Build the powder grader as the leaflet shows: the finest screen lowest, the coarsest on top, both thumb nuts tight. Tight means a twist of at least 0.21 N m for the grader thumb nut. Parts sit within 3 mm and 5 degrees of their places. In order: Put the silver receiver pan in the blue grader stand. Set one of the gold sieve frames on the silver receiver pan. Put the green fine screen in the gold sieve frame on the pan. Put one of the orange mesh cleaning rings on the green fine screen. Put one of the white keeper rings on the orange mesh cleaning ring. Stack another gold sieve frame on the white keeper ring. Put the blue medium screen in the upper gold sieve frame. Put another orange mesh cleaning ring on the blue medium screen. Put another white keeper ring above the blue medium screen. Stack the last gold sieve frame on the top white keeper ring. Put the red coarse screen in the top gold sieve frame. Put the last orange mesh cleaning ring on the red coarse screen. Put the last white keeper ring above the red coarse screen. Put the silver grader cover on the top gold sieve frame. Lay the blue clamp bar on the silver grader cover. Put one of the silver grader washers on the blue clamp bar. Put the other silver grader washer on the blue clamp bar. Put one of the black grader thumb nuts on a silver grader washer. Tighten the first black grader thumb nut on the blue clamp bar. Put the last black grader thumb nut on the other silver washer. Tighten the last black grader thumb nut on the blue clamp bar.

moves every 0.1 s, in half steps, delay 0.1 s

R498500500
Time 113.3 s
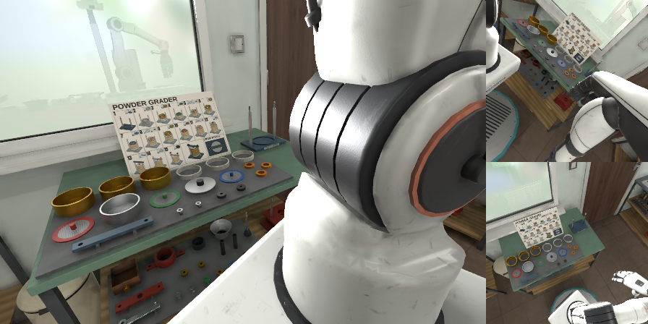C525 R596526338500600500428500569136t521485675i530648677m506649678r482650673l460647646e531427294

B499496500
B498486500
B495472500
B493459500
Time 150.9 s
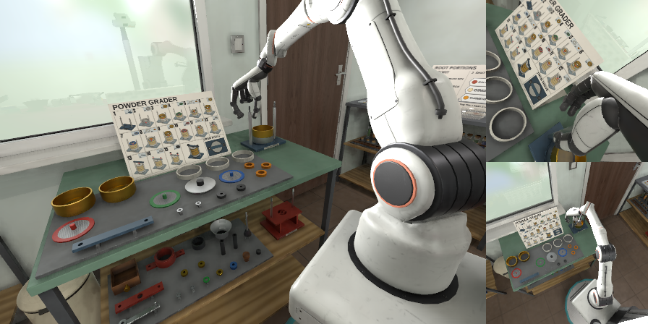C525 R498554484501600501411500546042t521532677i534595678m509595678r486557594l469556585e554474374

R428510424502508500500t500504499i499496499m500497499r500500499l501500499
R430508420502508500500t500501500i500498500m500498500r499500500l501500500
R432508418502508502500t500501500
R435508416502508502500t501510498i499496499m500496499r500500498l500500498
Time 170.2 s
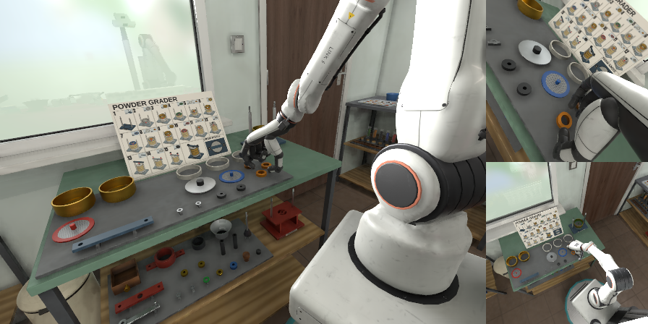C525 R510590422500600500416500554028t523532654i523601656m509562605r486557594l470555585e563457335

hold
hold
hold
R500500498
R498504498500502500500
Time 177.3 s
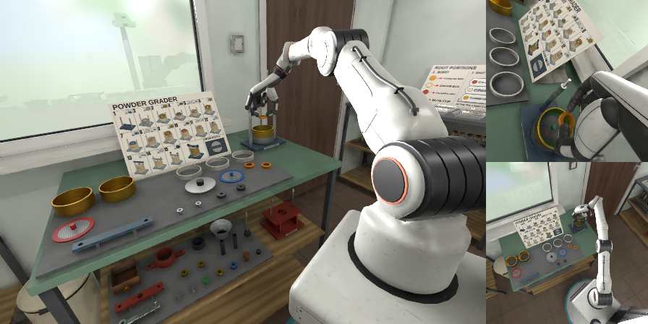C525 R518564503502600497402502522016t524540654i525591656m509564589r485560580l469559573e560501400

R498548498
R498524498
R498508496
hold
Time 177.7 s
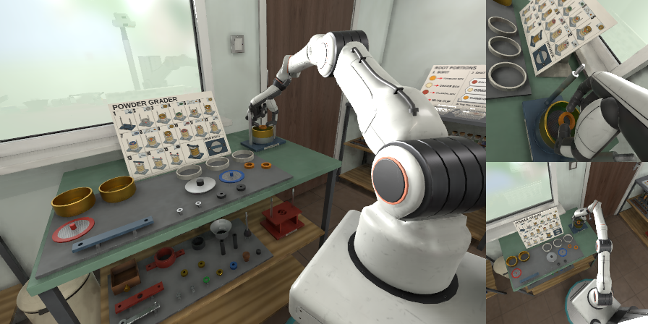C525 R518574503501600498402502522016t524540654i525591656m509564589r485560580l469559573e560501400

hold
R500498498
hold
R500500498
R500502498
R500506498500498498500
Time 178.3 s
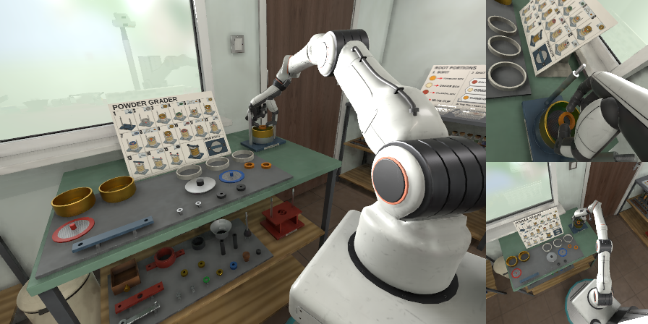C525 R518574503501600498402502522016t524540654i525591656m509564589r485560580l469559573e560501400

R500508498
R500508498
hold
hold
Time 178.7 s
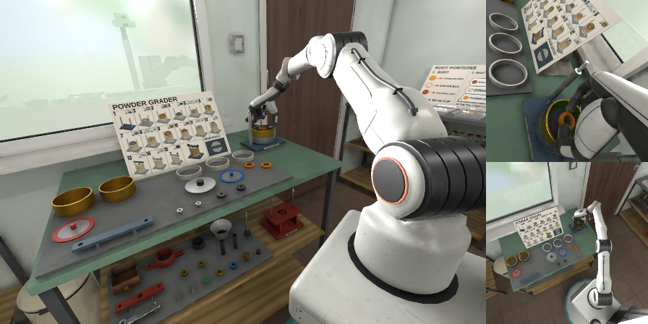C525 R518576503502600498402503521016t524540654i525591656m509564589r485560580l469559573e559502400

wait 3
R500496496
R500496494
hold
hold
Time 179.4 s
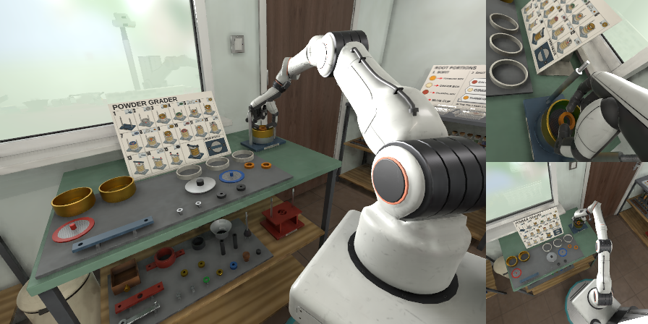C525 R518576503502600498402503521016t524540654i525591656m509564589r485560580l469559573e559501400

Rt501506498i500496499r500501499
Rt500503499i500498499
Rt500499500i500500499r500499500
R500496498i501501500r500499500
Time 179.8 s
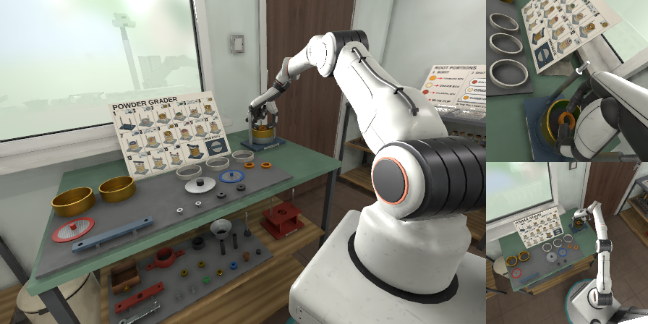C525 R518576503502600498402502521016t524540654i524591657m509564589r486561580l469559572e559501400

Rt500497500i500502500
Ri500504500m500499503r500499502l500499502
Rt500499500i499503500m500498509r500499506l501498505
Rm500497511r500499505l500499504
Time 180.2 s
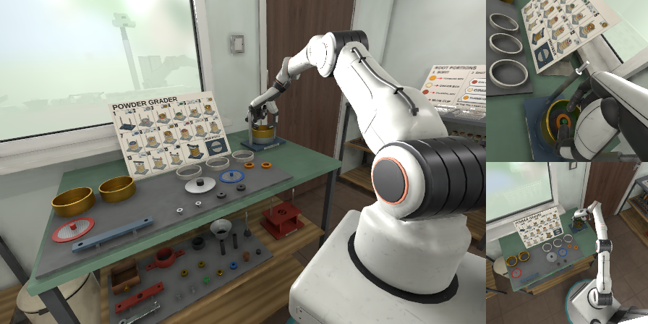C525 R518576503502600498402502521020t524537654i525594656m509563591r486559581l469558574e559501400

Rt500501500m500499510r500499509l501498507
Rm500500507l500500505
R500496498m500501505r500499506
R500486498r500500503l501500502
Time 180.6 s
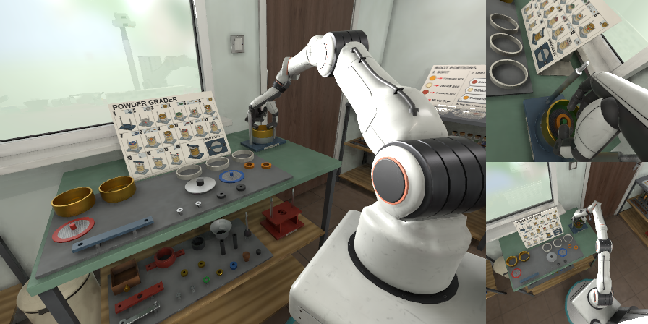C525 R518576503502600498402503521019t524538654i524595656m509562603r486558591l469557581e559501400

R500474498r500500502
R500466496l501499502
R500468498
R498476498
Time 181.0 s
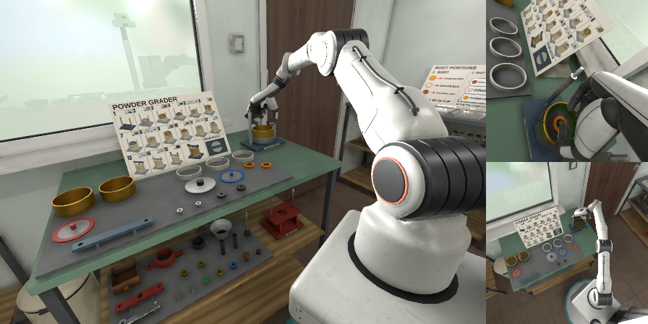C525 R518571503502600499402502521019t524538654i524595656m509562605r486557594l470556583e560501400

Rl500499501
hold
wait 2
Rt500498503i500502504m500500503
Rt500488514i500516516m499500520
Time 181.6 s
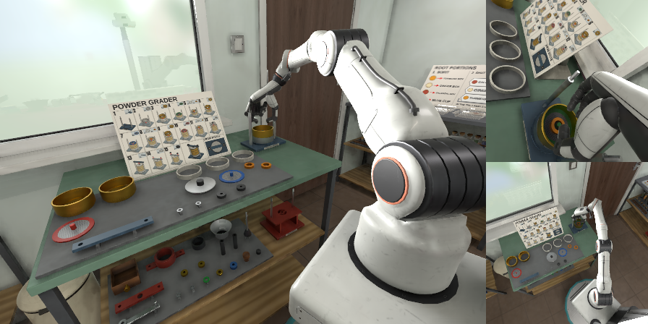C525 R518569503502600498402503521019t524538654i524595657m509562605r486557594l469555585e559501400

Rt500469522i502535521m497523552
Rt501458517i507545514m499569565
Rt499462505i507533503m501581545
Rt497478498i507514498m503550515
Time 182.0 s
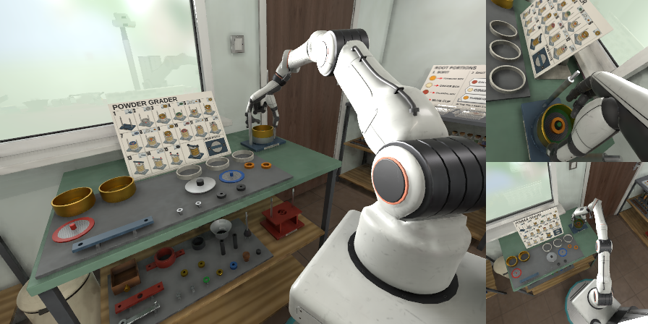C525 R518569503502600498402503521104t525499678i528641679m506608673r486557594l469555585e559501400

Ri504504499m502525501
hold
hold
hold
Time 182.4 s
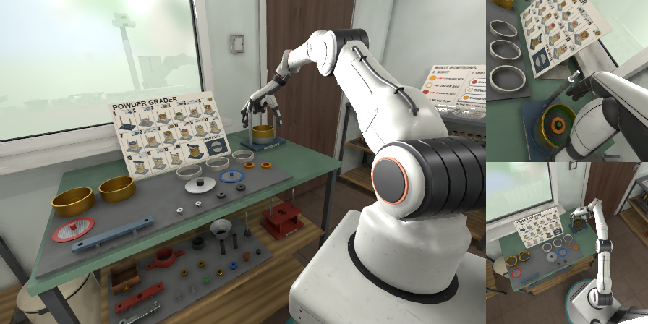C525 R518569503502600498402502521136t521485675i534649677m509649678r486557594l469555585e559501400

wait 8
R500480498t500509502i500497501m500497500
R500460498t500514502i500492501m500492500
R500432498t500516501i500489501m500489500
R500414496t500511500i500489500m500489500
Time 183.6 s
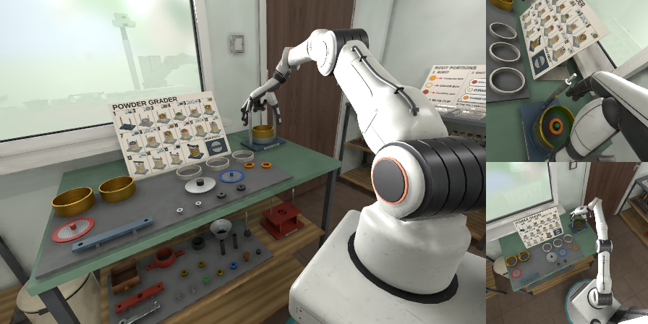C525 R518565503502600499402502521130t522493677i534644678m509645678r486557594l469555585e559500400

R497402490500504500500t500503500i500490500m500489500
R492404481500508500500t500502500i500500499m500499500
R483426468500514500500t500507500i500499500m500499500r500500498l501501498
R477452458500518500500t500501500i500497500m500497500r500499500l501500500
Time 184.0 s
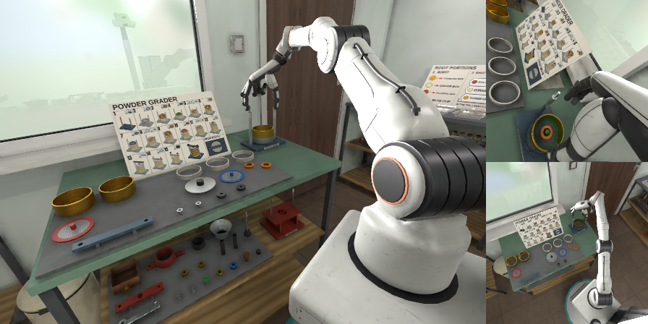C525 R517546501502600499403502524108t522503677i533632678m509633678r486557594l469555585e559498398

R472482450500522502500t500501500i500497500m500497500r500500499
R470502447502524502500t500497500m500499500r500500501l500500501
R469522441502526500500i500499500m500498500
R467532439502528500500
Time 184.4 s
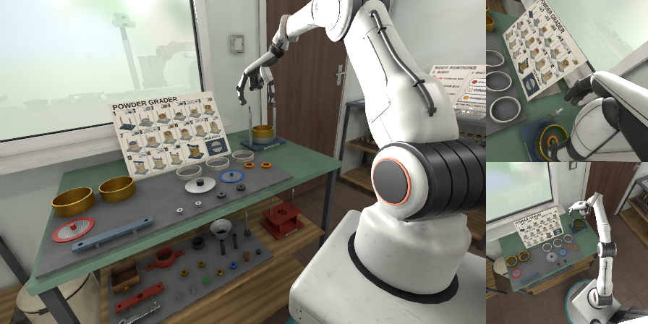C525 R511541492501600498408501540104t522505677i533630678m509631678r486557593l470555584e558480383

R463546435502528500500
R462556431502528500500
R465564433502524500500
R469568439502522500500
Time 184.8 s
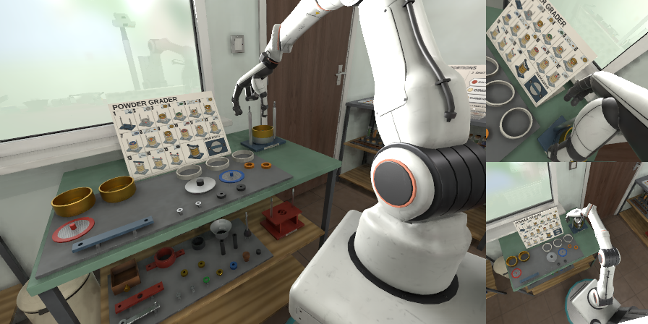C525 R503552478500600499419501559104t522504677i533629678m509629678r486557594l470556584e556468366

R472572448502516500500
R476572456502512500500
R479572462502508500500
R483572464500504500500
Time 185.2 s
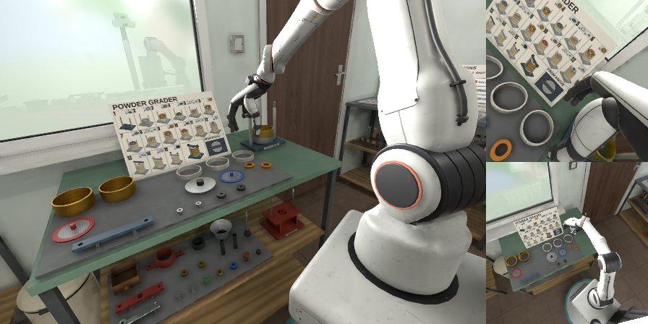C525 R497568467500600500428500569104t522504677i533629678m509629678r486557594l470556584e555465358

R488560475
R493544483
R497522492
hold
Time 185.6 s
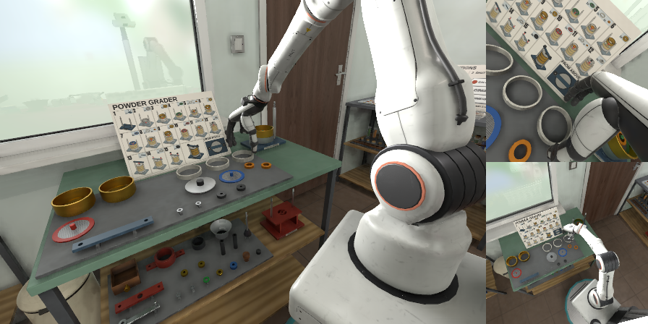C525 R494581462500600500429500571104t522504677i533629678m509629678r486557594l470556584e552465360

hold
R500508498
R500520498
R500526498
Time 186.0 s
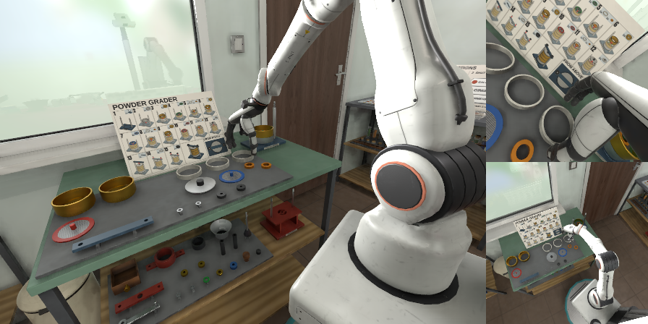C525 R494583461500600500429500571104t522504677i533629678m509629678r486557594l470556584e552466360

R500522498
R502514498
hold
hold
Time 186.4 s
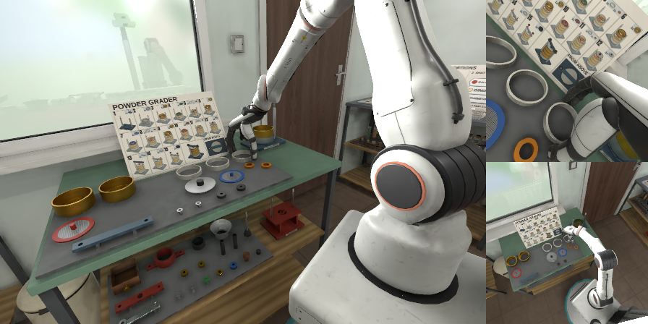C525 R493588461500600500429500571104t522504677i533629678m509629678r486557594l470556584e551467362

Rt500502500i500498500m500497500
Rt500507500i500492500m500492500
Rt500511500i500488500m500488500
Rt500511500i500489500m500490500
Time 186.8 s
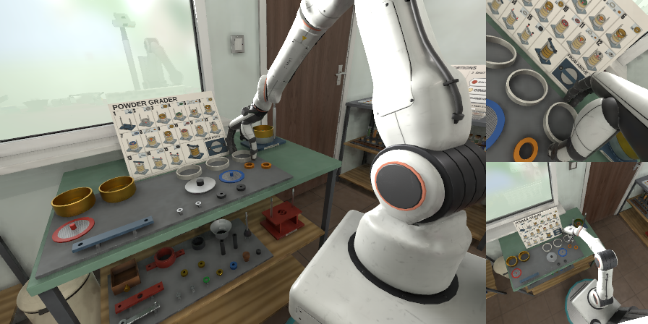C525 R494588461500600500429500571093t522509677i533624678m509623678r486557594l470556584e551467362

Rt500498500i500495500
Rt500501500i500499500m500499499
Rt500509500i500498500m500497499r500500497l500500498
Rt500517500i500496500m500495499r500500496l501500496
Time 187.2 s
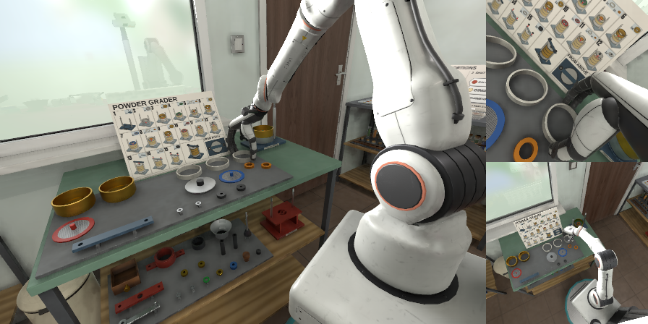C525 R494588461500600500429500571087t522510677i534618678m509619678r486557594l470556584e551467362

R500494498t500516499i500495500m500494499r500500496l501501496
R500480500t501516499i499493500m500492499r500500496l501501496
R500466500m500491499r500500496l501501496
R500460498r500501496
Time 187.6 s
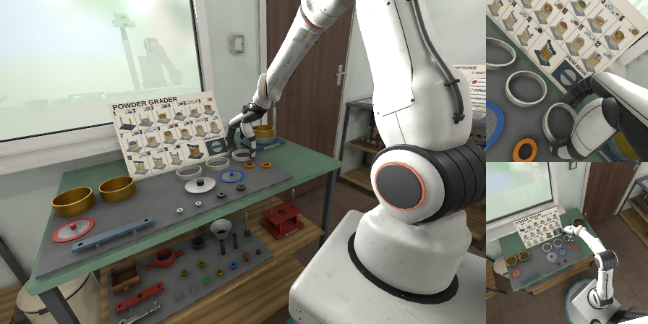C525 R493585461500600500429500571084t522513677i534618678m509619678r486557588l470557579e551467362

R500466498r500501496l500501497
R500480498
R502492500r499501496l500501497
hold
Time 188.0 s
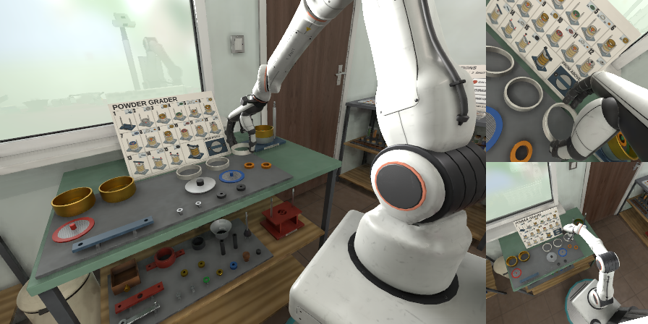C525 R493580461500600500429500571084t522513677i533618678m509619678r486558584l470558575e553465359

Rt500515499r499501497l500501497
hold
Rr500502499l500501499
R504490498
R508476501r500502499
